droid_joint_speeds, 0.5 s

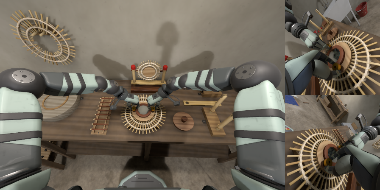R joints 116 16 28 88 -6 -38 -95, 498 -60 81, 0 0 -100, -16 99 0, 10, tips 11 22 104, 13 53 105, 6 37 53, -9 35 48. L joints 112 24 42 94 12 -24 -92, 501 51 79, 0 0 -100, -11 99 0, 10, tips 13 -23 105, 13 -55 105, 5 -37 55, -9 -34 50. Torso joints 770. Base. Head 0 50. Camera 133 1 648, 63 0 -77, 0 -100 0

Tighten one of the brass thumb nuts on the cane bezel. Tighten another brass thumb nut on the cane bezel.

[0.19, 0.07, 0.19, 0.76, 0.63, 1.63, 1.62, 1.00, 0.000, -0.005, 0.000, -0.001, 0.004, 0.000, 0.000, 0.000, 0.000, 0.000, 0.002, -0.002, -0.14, -0.68, -0.44, -0.94, -0.39, -1.49, -1.12, 1.00, 0.001, -0.009, -0.004, 0.002, 0.008, -0.004, 0.000, -0.002, -0.002, 0.000, -0.002, -0.004, 0.000, 0.000, 0.000, 0.000, 0.00, 0.00]
